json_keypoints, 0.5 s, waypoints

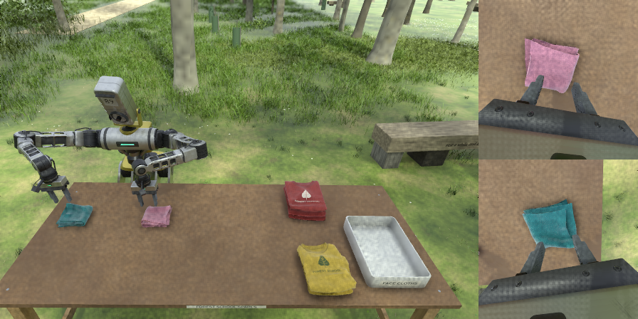R 423 -238 857, 0 13 -99, -1 -99 -13, 55. L 432 167 841, 0 5 -100, -1 -100 -5, 55. Base. Camera 1523 551 1803, -84 3 -54, 3 100 2
{"right": {"points": [423.3, -253.5, 975.7, 423.4, -200.7, 861.6, 422.8, -274.8, 851.8]}, "left": {"points": [431.1, 161.7, 960.8, 431.2, 129.8, 839.1, 432.2, 205.2, 842.7]}, "base": [0.0, 0.0, 0.000]}

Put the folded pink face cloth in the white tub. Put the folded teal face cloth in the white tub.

{"right": {"points": [422.6, -144.0, 943.0, 422.8, -118.6, 819.9, 422.2, -193.0, 827.3]}, "left": {"points": [428.7, 135.9, 932.5, 428.6, 110.1, 809.4, 429.6, 185.2, 816.8]}, "base": [-0.5, 0.0, 0.000]}
